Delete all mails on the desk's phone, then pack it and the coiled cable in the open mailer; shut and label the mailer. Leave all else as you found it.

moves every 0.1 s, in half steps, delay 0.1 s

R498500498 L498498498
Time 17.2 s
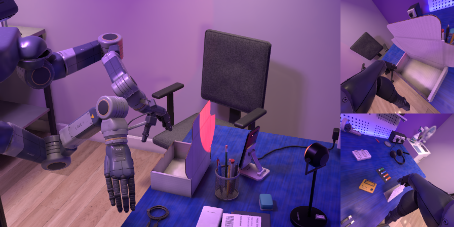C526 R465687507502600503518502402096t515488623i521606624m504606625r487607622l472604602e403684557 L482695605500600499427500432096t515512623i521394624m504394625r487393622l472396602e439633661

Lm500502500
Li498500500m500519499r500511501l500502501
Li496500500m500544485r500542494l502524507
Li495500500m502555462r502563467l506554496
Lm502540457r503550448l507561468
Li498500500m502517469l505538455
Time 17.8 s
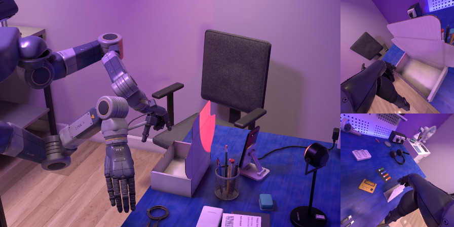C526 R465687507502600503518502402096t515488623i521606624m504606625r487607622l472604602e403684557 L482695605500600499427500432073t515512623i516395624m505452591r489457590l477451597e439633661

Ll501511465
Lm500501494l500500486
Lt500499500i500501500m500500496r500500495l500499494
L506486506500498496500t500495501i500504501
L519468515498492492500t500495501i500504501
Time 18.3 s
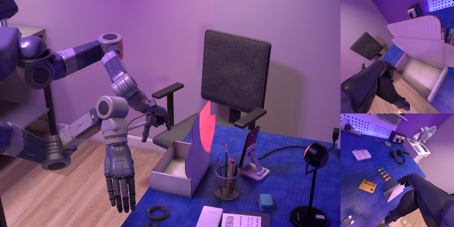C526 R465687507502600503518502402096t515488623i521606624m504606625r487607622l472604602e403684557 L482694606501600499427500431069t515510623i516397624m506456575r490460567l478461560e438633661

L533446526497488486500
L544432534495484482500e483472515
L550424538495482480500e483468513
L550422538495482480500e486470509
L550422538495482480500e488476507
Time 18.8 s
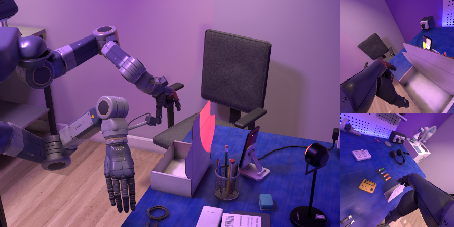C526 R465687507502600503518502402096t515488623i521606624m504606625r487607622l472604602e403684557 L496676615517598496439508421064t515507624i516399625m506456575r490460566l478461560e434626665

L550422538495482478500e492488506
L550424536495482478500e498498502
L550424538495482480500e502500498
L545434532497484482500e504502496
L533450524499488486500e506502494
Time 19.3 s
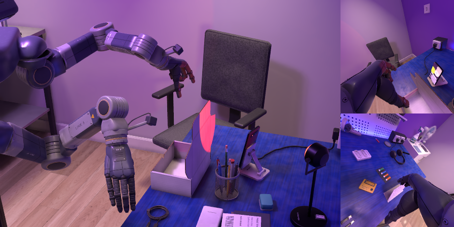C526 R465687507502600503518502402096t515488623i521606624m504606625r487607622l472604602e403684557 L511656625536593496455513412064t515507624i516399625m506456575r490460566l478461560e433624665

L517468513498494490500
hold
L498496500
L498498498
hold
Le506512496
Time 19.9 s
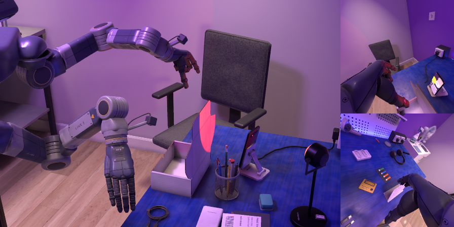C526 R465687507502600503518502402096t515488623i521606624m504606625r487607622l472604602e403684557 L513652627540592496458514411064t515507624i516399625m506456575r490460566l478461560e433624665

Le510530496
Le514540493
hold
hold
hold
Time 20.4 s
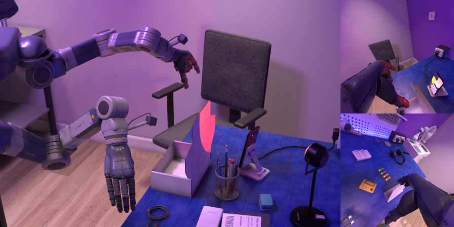C526 R465687507502600503518502402096t515488623i521606624m504606625r487607622l472604602e403684557 L514652627540592496458514410064t515507624i516399625m506456575r490460566l478461560e435630664

hold
B503507494
B508519482
B514532468
B519543459
B523549453
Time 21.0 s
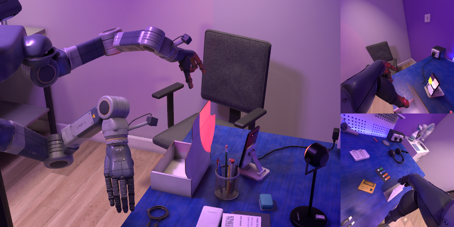C526 R466687508502600503511503401096t515488623i521606624m504606625r487607622l472604602e409683564 L522651624540592494452515414064t515507624i516399625m506456575r490460566l478461560e451630669

R500498504 B523551451
B522548454
B518540461
B513529471
B507516484
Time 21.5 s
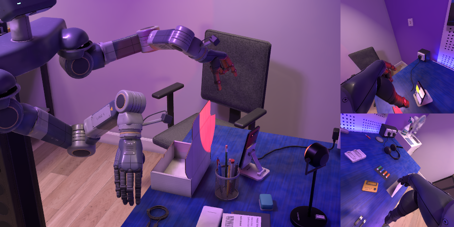C526 R472687514502600502494502400096t515488623i521606624m504606625r487607622l472604602e423684577 L547652620537592487438514423064t515507624i516399625m506456575r490460566l478461560e480630673

hold
hold
hold
hold
hold
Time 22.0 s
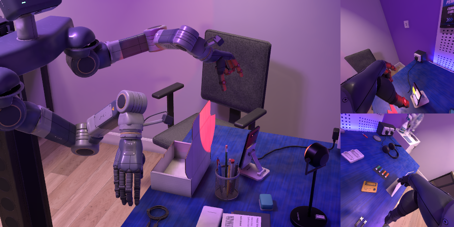C526 R471687513503600502493502400096t515488623i521606624m504606625r487607622l472604602e424684577 L548651618538592486437515424064t515507624i516399625m506456575r490460566l478461560e482630674

hold
hold
hold
L512514491500500504500
L535534486502500508500
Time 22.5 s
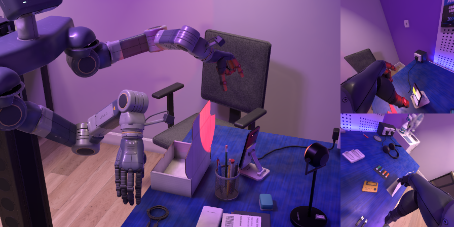C526 R471687514502600502493502400096t515488623i521606624m504606625r487607622l472604602e424684577 L549652618537592486437514424064t515507624i516399625m506456575r490460566l478461560e482630673

R500500500 L553552480501500512500
L561562477501500514500
L557570477503500512500e520520449
L549576480503500512500e518522449
L539580484502498510500e514534453
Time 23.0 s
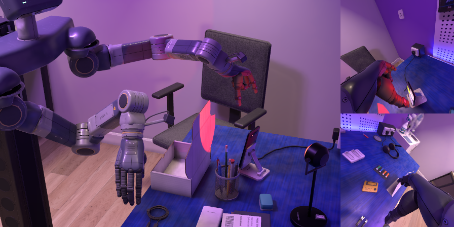C526 R472687514502600502493502400096t515488623i521606624m504606625r487607622l472604602e424684577 L565671612524596488435507424064t515507624i516399625m506456575r490460566l478461560e488636660

L531582487502498508500e510536458
L522570491502500508500e508528464
L514550493
L506524496500500502500
hold
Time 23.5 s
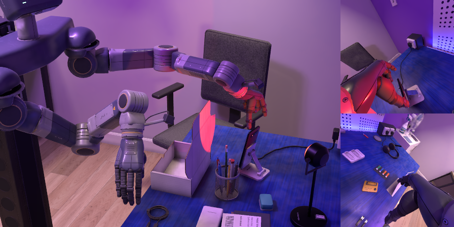C526 R472687514502600502493502400096t515488623i521606624m504606625r487607622l472604602e424684577 L571688610518598489435504424064t515507624i516399625m506456575r490460566l478461560e490643652

hold
hold
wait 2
L496498498
L494496498
hold
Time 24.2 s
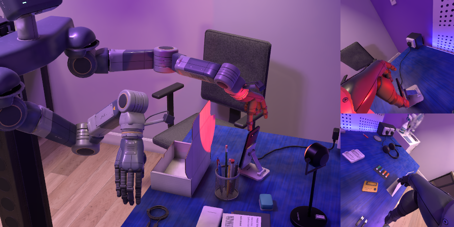C526 R471687514502600502493502400096t515488623i521606624m504606625r487607622l472604602e424684577 L571688610518598489435503424064t515507624i516399625m506456575r490460566l478461560e490643652

hold
hold
L492514506502498506500t500499500i500502500
L488530509501498512500
L488536507502498510500
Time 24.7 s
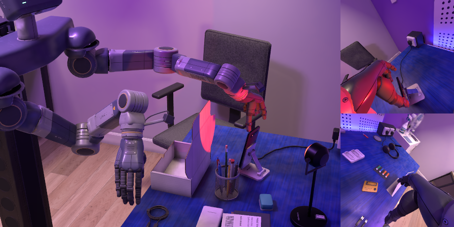C526 R471687514502600502493502400096t515488623i521606624m504606625r487607622l472604602e424684577 L569691611513599490436501423062t515506624i516401625m506456575r490460566l478461560e489644652

L490536506
L490536506
L492532506
L494518502
hold
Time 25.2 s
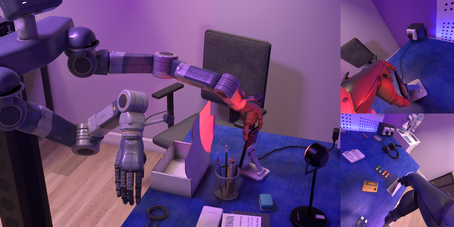C526 R471687514502600502493502400096t515488623i521606624m504606625r487607622l472604602e424684577 L568700613512599491437500423062t515506624i516401625m506456575r490460566l478461560e489649653

L496498498
hold
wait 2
L496498498500502500500t500491500i500510500
Lt500487500i500514500
Lt500488500i500506500
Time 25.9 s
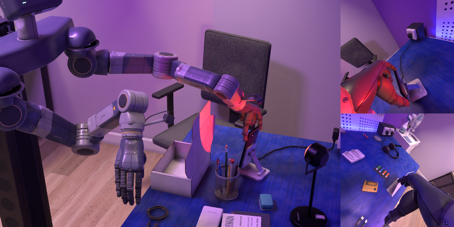C526 R471687514502600502493502400096t515488623i521606624m504606625r487607622l472604602e424684577 L568700613511599491436500423054t515501624i516407625m506456575r490460566l478461560e489649653

Lt500499501i500501501m500500499l500500499
Lt500493502i500510502m500500497r500500497l501500498
Lt500486501i500520501l501500497
Lt501484500i501519500m500500497r500500497
L498498498t501482499i501519499m500500497r500500497l501500497
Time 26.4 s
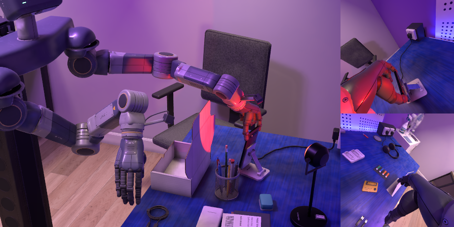C526 R471687514502600502493502400096t515488623i521606624m504606625r487607622l472604602e424684577 L568700613512599491436500423048t515497625i515411626m506456572r490460564l479461557e489649653

L498492498m500500497r500500497
L498486496m500500497r500500497l501499498e502486496
L500476496i501517500m500500497r500500497l500500498
L500468496
L498460500500502500500m500500497r500499497l500500498
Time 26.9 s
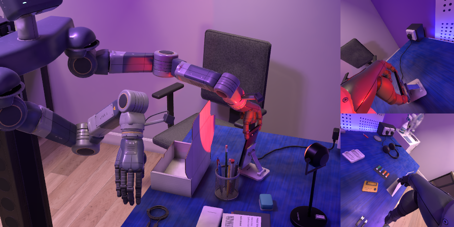C526 R472687514502600502493502400096t515488623i521606624m504606625r487607622l472604602e424684577 L568697612511599491436500423048t515497625i515411626m506456567r491461560l479461554e489646653

L496452506498504500500
L493446516496510500500t500482500m500500497l500499499
L493444524496516498500
L495434532494520498500i501518499m500499498r499499499l500499499
L496428536492524498500e484472553
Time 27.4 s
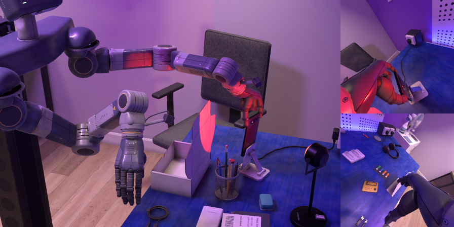C526 R471687514502600502493502400096t515488623i521606624m504606625r487607622l472604602e424684577 L567682617511598486427498431048t515496625i515411626m506456563r490459557l479460552e487641662

L500434536492524498500e482474549
L503446532494522498500r500498499l500499499e484484537
L503462524494518498500
L501472516496512500500
L500484510498506500500
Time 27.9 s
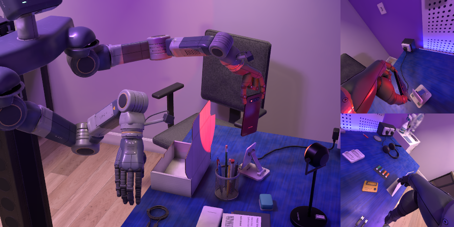C526 R471687514502600502493502400096t515488623i521606624m504606625r487607622l472604602e424683577 L569670624509597479416496445048t515497625i515411626m506455563r490457556l478459551e483637672

hold
hold
hold
hold
hold
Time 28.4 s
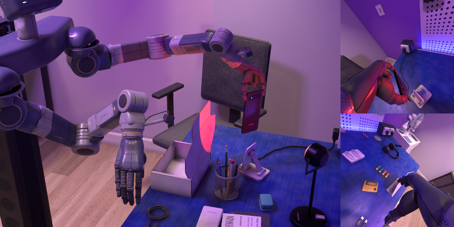C526 R471687514502600502493502400096t515488623i521606624m504606625r487607622l472604602e424683577 L569669625509597478416496447048t515497625i515411626m506455563r490457556l478459551e483637672

L496498498
hold
hold
hold
B498502500
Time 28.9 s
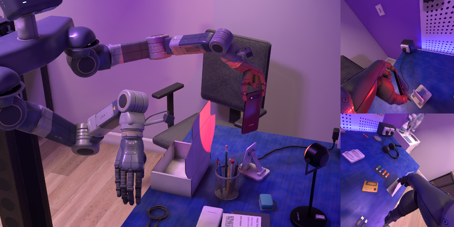C526 R471687514502600502493502400096t515488623i521606624m504606625r487607622l472604602e424683577 L569669625509597478416496446048t515497625i515411626m506455563r490457556l478459551e483637672

B492507500
B483515500
B474523500
B466530501
B460535501
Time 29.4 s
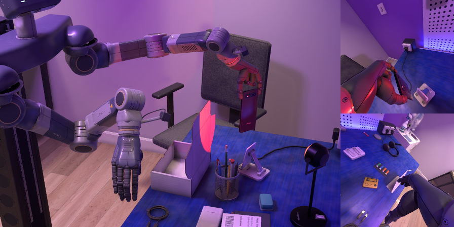C526 R466687523502600502493503400096t515488623i521606624m504606625r487607622l472604602e417684590 L564669635509597478416496446048t515497625i515411626m506455563r490457556l478459551e476637686

B455539500
B453542500
B453542501
B454541501
B456539500
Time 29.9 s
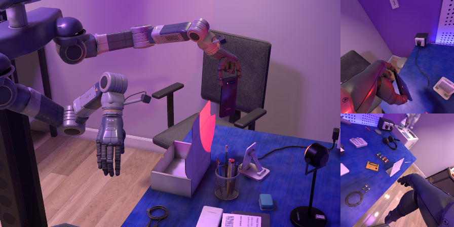C526 R451687554502600502493502400096t515488623i521606624m504606625r487607622l472604602e402683621 L548669666509597478416495446048t515497625i515411626m506455563r490457556l478459551e461637716

B460535500
B467529500
B474523500
B483515500
B492507501
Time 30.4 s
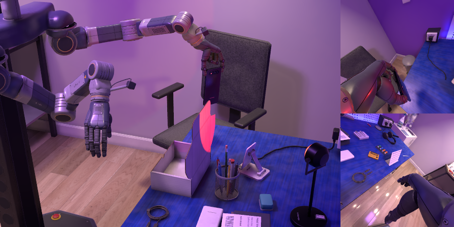C526 R440687577502600502493502400096t515488623i521606624m504606625r487607622l472604602e392683640 L537669688509597478416496446048t515497625i515411626m506455563r490457556l478459551e451637735

hold
hold
Lt502481500
hold
hold
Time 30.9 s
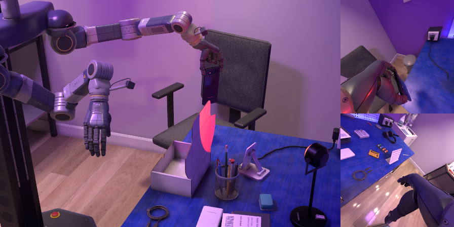C526 R440687577502600502493502400096t515488623i521606624m504606625r487607622l472604602e392683641 L537669689509597478416496446048t515497625i515411626m506455563r490457556l478459551e450637736

hold
hold
hold
R502500504504494494500t500505501i500495501m500495500r500495500l500497502e497492514 L490498492500502500500
R508500510509488486500e493484526 L483498485498506500500
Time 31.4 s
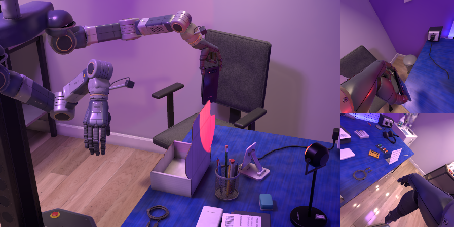C526 R440687578503600502494503400096t515488623i521605624m504606625r487607622l472604602e391683642 L536669689509597478416496446048t515497625i515411626m506455563r490457556l478459551e450637736

R511502515513484481500t500504501m500495500r500496500l500497502e491490522 L473500475496512498500
R515506517515482477500i500499500e489498514 L464502462494518498500
R517506517515480475500r500499500 L452504446492524498500
R519504515515480475500 L443504433492528498500
R519504517515480475500 L435508425490530498500e494526508
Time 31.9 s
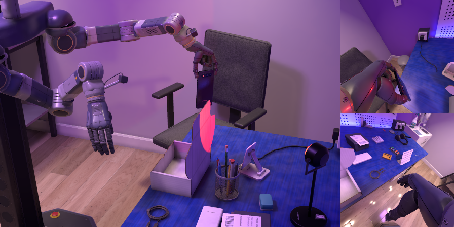C526 R445688583521596517512515402092t515493624i521600625m504600625r488601622l472601604e388682646 L527670679507596472408495461048t515497625i515411626m506455563r490457556l478459551e448642740

R517506517515480475500 L431508423490534498500e492526510
R517506517515480475500 L429508423490534498500e494524506
R519506517515480475500 L430508421488534497500e496526500
R519506517515480475500 L432510421488534499500e498530494
R519506517515480475500 L432508421488536497500e501530488
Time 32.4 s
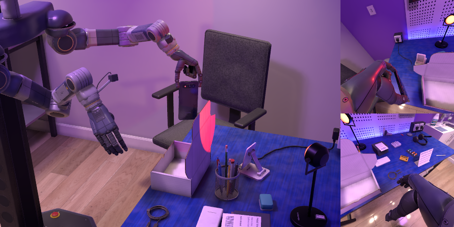C526 R452690588538585536535523409092t515493624i521600625m504600625r488601622l472601604e386684647 L508673657498592462400495492048t515497625i515411626m506455563r490457556l478459551e447649741

R519506517517480475500e493520488 L432508419488536497500e503528486
R519506517517480475500e493522484 L432510421490534498500e505528480
R519506517515480475500 L437508427490532498500e505526478
R521506517515480475500 L441506433490528498500e505522478
R521508517517480475500 L451506444492524498500e505520482
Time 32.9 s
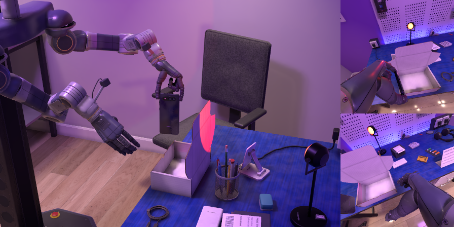C526 R460691595547566558560524424092t515493624i521600625m504600625r488601622l472601604e383688644 L489676634486588455404498526048t515497625i515411626m506455563r490457556l478459551e448656736

R521508517517480475500 L462504456494518500500e507510482
R521506517515480475500 L473500471496512500500
R521506517515480475500 L485498483496508500500
R521506519515480475500 L490498492498504500500t500482500
R521506519515480475500 L496498498
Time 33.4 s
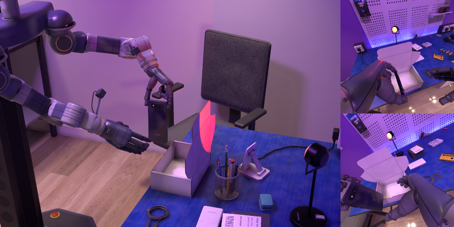C526 R466692601547545576578517440092t515493624i521600625m504600625r488601622l472601604e384691641 L482677627482586453407500537048t515497625i515411626m506455563r490457556l478459551e448658734

R523508519517480475500
R523508517517480475500
R523508517515480475500
R521506517515482475500
R517504515513486481500
